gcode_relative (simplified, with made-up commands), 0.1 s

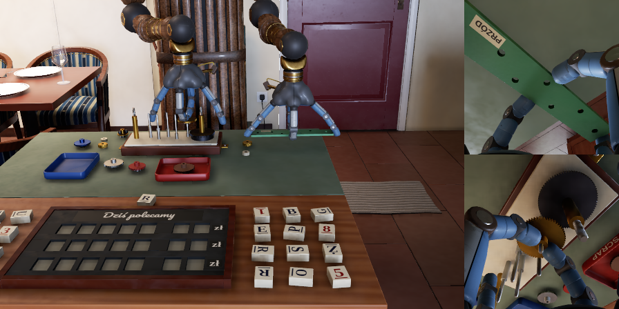R 483 -31 853, 0 0 -100, 98 -22 0, 10, tips 0 -15 162, 116 0 177, 0 15 162, -116 0 177. L 544 296 804, 0 0 -100, -100 8 0, 35, tips 0 30 163, 139 0 164, 0 -25 163, -137 0 164. Base. Camera 2003 87 1337, -93 1 -37, 3 100 -3

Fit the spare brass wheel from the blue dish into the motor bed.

T1 G91 G1 X0.1 Y-0.2 Z-9.2 A0.0 B0.0 C0.0 S0.0
T2 G91 G1 X0.0 Y0.0 Z0.0 A0.0 B0.0 C0.0 S20.3
